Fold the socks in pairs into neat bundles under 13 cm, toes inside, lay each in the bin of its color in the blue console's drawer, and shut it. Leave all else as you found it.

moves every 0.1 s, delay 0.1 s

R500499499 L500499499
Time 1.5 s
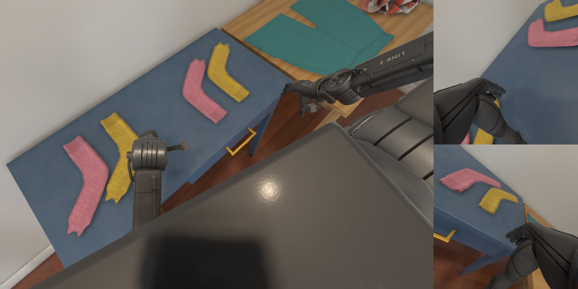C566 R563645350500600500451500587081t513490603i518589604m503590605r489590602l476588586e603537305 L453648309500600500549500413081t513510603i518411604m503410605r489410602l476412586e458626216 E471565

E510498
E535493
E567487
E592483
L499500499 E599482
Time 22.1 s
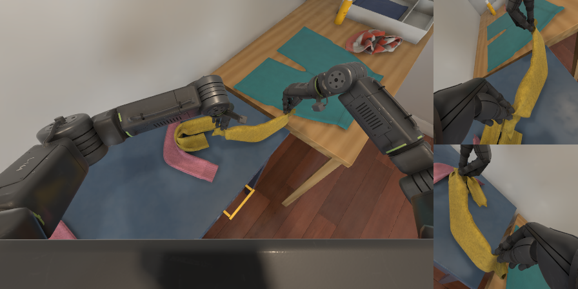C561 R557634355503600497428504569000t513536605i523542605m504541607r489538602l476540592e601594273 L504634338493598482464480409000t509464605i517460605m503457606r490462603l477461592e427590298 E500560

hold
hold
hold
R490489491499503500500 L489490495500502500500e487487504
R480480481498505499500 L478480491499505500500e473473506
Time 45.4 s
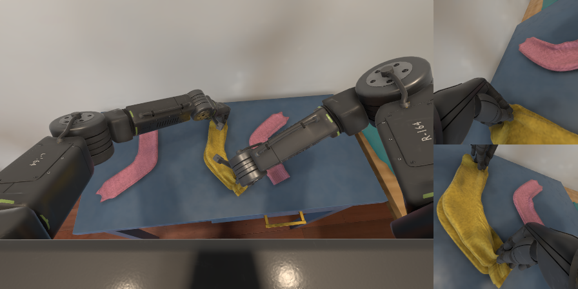C561 R516659303475594477556533576000t513535606i520543606m504542607r489538602l477540592e573566306 L504659359503600497436500423000t510466606i515458605m502457607r489462602l477460592e431590299 E500560

Rt500496499i498508500m499513500r499512501l498516501 L500496499t503507499i502490501m501487500r499484502l498483502
R500496500t500482499i499517501m500519499r499521500l499522500 L500495499t503520499i502478501m501479499r498474500l500474500
R501489500501497499500t500479499i499518499m501516499r500516500l501516499 L500489500500497501500t502525500i501478500m501482499r501481500
R503482500502493498500i499514499m501511499r501509499 L498482502499493502500t500517499i501483498m500487498r502491498
R508480500504484497500t500493499i499506499m500505499r501506499l502505499 L497481505497484505500t500507499m500494499r501494499l502495499
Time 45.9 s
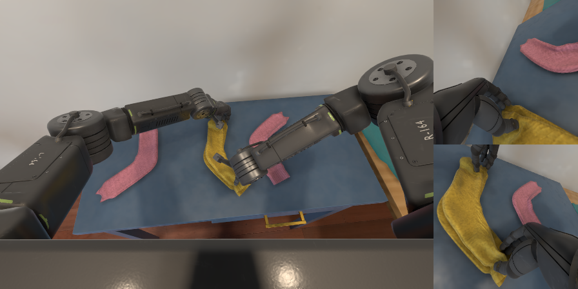C561 R516657304476594478556532577028t513519605i518560606m503559606r489558603l476561592e573565306 L504657359503600497437500422034t513484605i517439606m503438606r489437603l476435592e431589299 E500560

R513483500505475496500i499501500e508478500 L495483509495477507500r500496499
R517489501507469495500r500503500e513481498 L495489510495474507500
R519492501508465495500i500499500e520490493 L495493510495475506500l500499500
R520495501509464496500e532498487 L497496507497482504500
R520495501510464496500e538504482 L498498503498490503500
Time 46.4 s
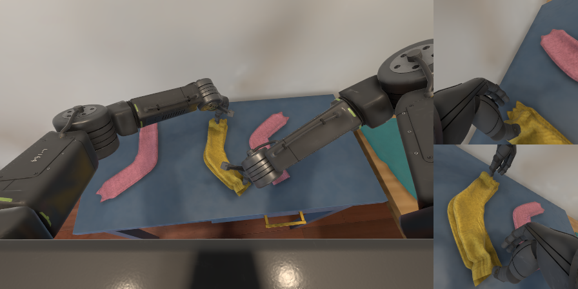C561 R523652305490597480522522595035t513516604i517562606m503563605r489563602l477565592e580558305 L502652363497599490464490407042t513488604i517433605m503433605r489433602l477431592e436587302 E500560

R520496500511464497500e545506477
R520496500511464498500e549507471
R521496500511464500500e551506465 L499499499
R521496500511464501500e552504460
R522496500511464502500e551502455
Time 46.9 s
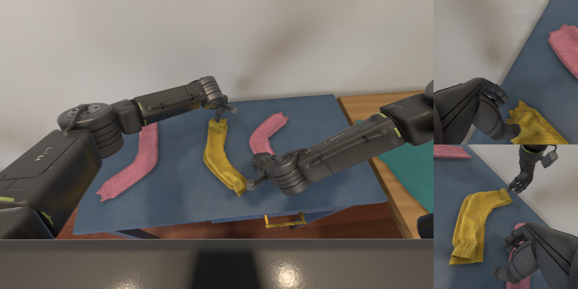C561 R530651305499600490480510597035t513516604i518562606m503563605r489563602l477565592e594560297 L501652364496599490467489406042t513488604i517433605m503433605r489433602l477431592e437587302 E500560

R522496500511465503500e548501452
R520496500510468503500e540500455
R517497500508473503500e532499461
R511498500506481502500e520499474
Re510500486
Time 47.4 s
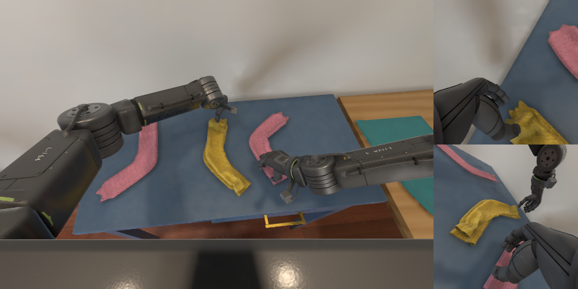C561 R538650306497600503439496579035t513516604i518562606m503563605r489563602l477565592e613561278 L501652364496599490467489406042t513488604i517433605m503433605r489433602l477431592e436587302 E500560

hold
hold
hold
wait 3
R498499500
hold
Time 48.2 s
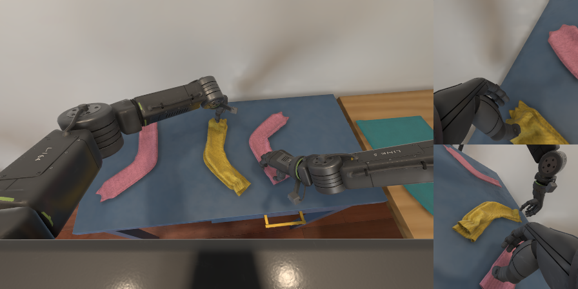C561 R539650306497600504436494576035t513516604i518562606m503563605r489563602l477565592e614561276 L501652364496599490467489406042t513488604i517433605m503433605r489433602l477431592e436587302 E500560

hold
hold
hold
L499507496500499499500
L500515493500498499500
L500522492
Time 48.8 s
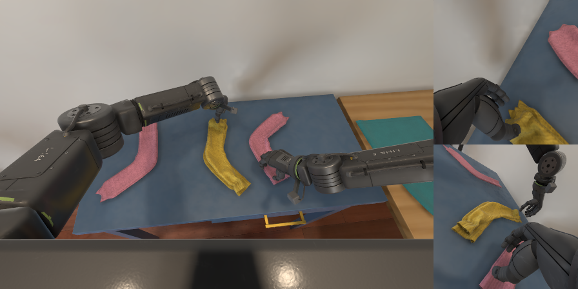C561 R539649307497600504436494576035t513516604i518562606m503563605r489563602l477565592e614561276 L501654363496599489468489406042t513488604i517433605m503433605r489433602l477431592e437588302 E500560

L500523494
L499520496e508506498
L499517497
hold
L499505499
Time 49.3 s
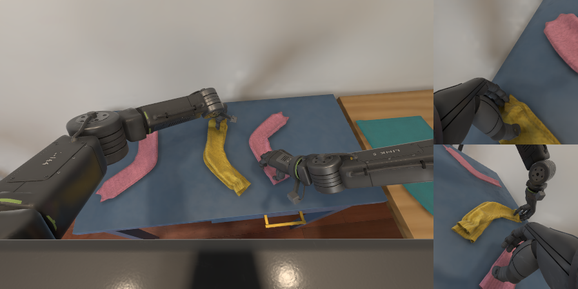C561 R539649307497600504436494576035t513516604i518562606m503563605r489563602l477565592e614561277 L501661362497599489469489406042t513488604i517434605m503433605r489433602l477431592e438590300 E500560

hold
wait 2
L498503497t500497500i501502500m500502500r500503500l500502500
L498503496t500495500i500505500m500504500r500505500l500504500
L497503495m500504500l500504500
L497503494t500496500m500504500r500505500l500504500
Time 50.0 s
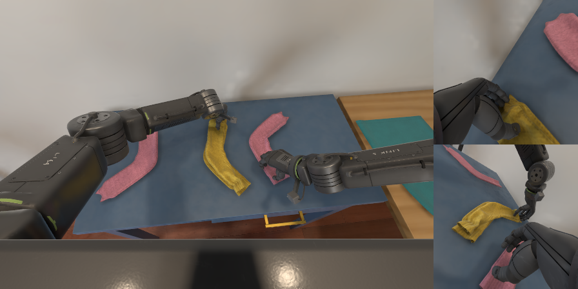C560 R539650307497600504436494576035t513516604i518562606m503563605r489563602l477565592e614561277 L502661362497599490469490406036t513485604i517436605m503437605r489436602l477434592e438591300 E500560

L497503494t500496500i500504500m500504500r500505500l500504500
L497503494m500504500r500505500l500505500
L497503494t500497500i500503500m500504500r500505500l500505500
L497503494t500497501i500503501m500504501r500505500l500505500
L497502494i500503501m500504501r500505500l500505500
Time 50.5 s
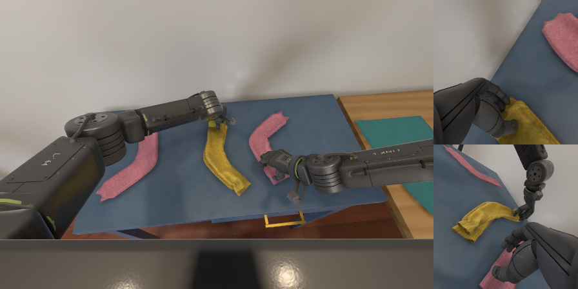C560 R539650307497600504436494576035t513516604i518562606m503563605r489563602l477565592e614561277 L501662361497599490469490406027t513481604i517440605m503442605r489443602l477440592e437591300 E500560

L497503494t500496500i500503500m500504500r500505500l500505500
L497503494t500495500i500505500m500506500r500505500l500505500
L497503494t500495500i500505500m500506500r500505500l500505500
L497502494t500495500m500505500r500505500l500506500
L497501494t500494500i501504500m500505500r500505500l500506500
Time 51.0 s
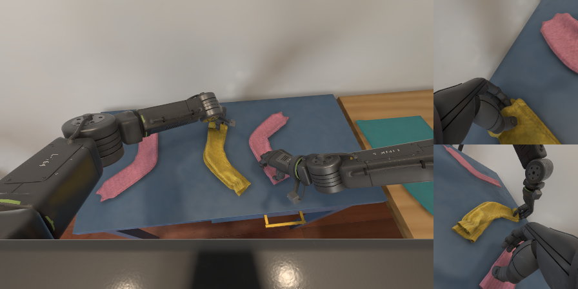C560 R539650307497600504436494576035t513516604i518562606m503563605r489563602l477565592e614561277 L501662359497599490469490406014t513475605i517446605m503450605r489452602l477449592e436591300 E500560

L497492492505500501500t500494500i501505500m500505500r500505500l500506500
L498481488511500502500t500494500m500505500r500505500l500506500
L500471481516500502500t499494500i500505500m500506500r500505500l501506500
L502466474519500502500t500493499i499506500m500506499r500505500l501505500
L503468465520500502500t500491499i499506500m500507499
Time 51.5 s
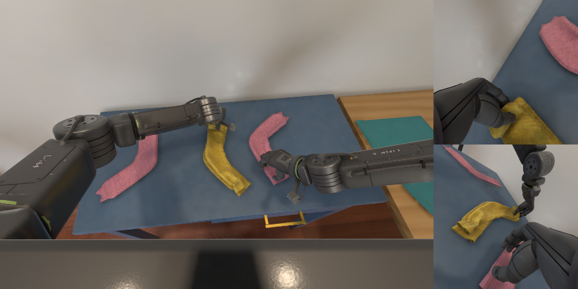C561 R539649307497600504436495576035t513516604i518562606m503563605r489563602l477565592e614561276 L500656355495600501469499405004t513470606i518451606m503456607r489459602l477458592e429591298 E500560

L504471459520500502500t500495499i500508499e482506491
L505477453520500502500i500509498m501504498e487510489
L505483449519500502500t500491497i500505498m501505497e492513488
L505490448518500501500t501483495i499507497m501507496e496520483
L507495449518500501500t502476492i499510496m501509496e499543462
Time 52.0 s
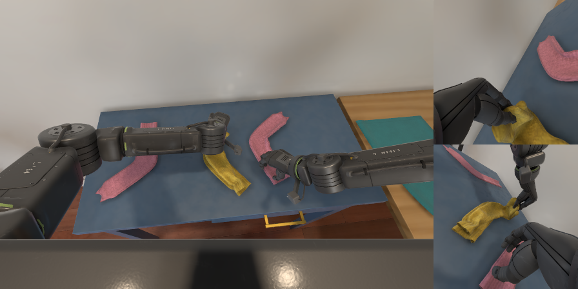C561 R539649307497600504436494576035t513516604i518562606m503563605r489563602l477565592e614561277 L502647340492596527468523408002t512471606i518456606m503457607r489462602l477460592e424596293 E500560

L505502451518500501500t503472490i499512495m502510495e502558442
L504508452519499502500m502510495e504561432
L502515456519499502500t502472490e505552433
L501521460520499502500e507542437
L501527467520499503500e509533444
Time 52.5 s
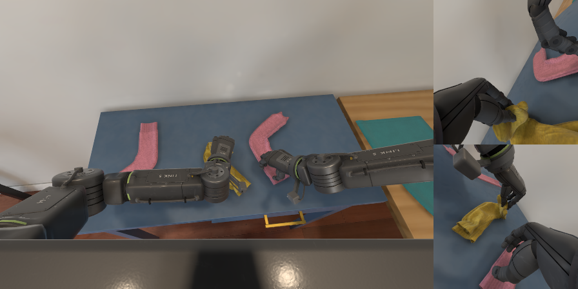C560 R539650307497600504436494576035t513516604i518562606m503563605r489563602l477565592e614561277 L504649323491587549468544416001t513469606i521455606m504456608r489461602l477460592e425616272 E500560

L501531474520500503500t502473490i495513495e511525451
L501528482517500502500e511517464
L501518489e507510478
L500509494
hold
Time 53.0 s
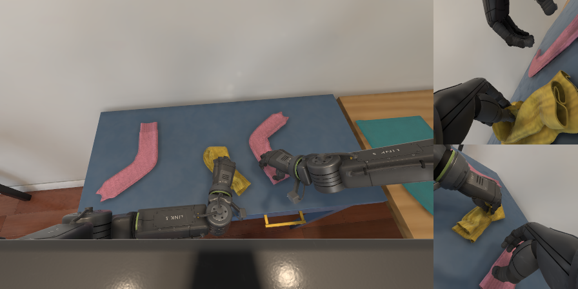C560 R539650307497600504436494576035t513516604i518562606m503563605r489563602l477565592e614561277 L504658316488574566467560427001t511468606i517455606m503456608r489461602l477460592e428622259 E500560

hold
hold
hold
L499498498t503478492i500511496m500508495r500498500l499498500
L499497498t502493497i501499500m500498498r499489501l498492501e500501494
L500497497t502508498i501489499m500486499r500485501l499481501e500503491
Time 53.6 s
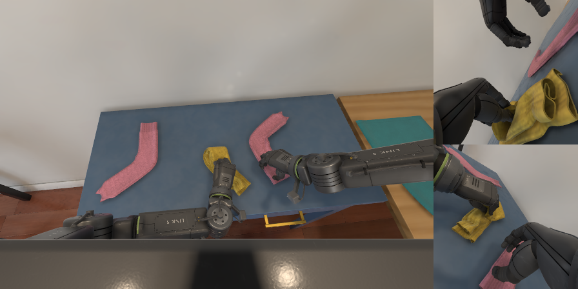C560 R539649307497600504436494576035t513516604i518562606m503563605r489563602l477565592e614561277 L505658315488573567467561428002t511469606i517455606m502455607r489458603l476458592e428623257 E500560

L500497497t502512498i500490499m501486498r499483500l500481500e501503488
L500498496t501514499i500485498m501487498r501489499e501504488
L499497496t500509500i500491499m501494499r501493499l501495499e500503487
L499491491t500503500i500496500m500498500l501498499e499504483
L497483487e497504477
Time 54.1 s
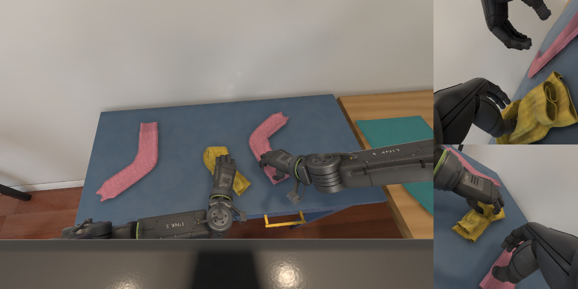C560 R539650307497600504436494576035t513516604i518562606m503563605r489563602l477565592e614561277 L505657314488573567467561428030t513482605i518439605m504440605r489441602l477439592e428624252 E500560

L490476486m500501500e490504470
L483473488l500499500e486502467
L483479493e487500474
L488487496
hold
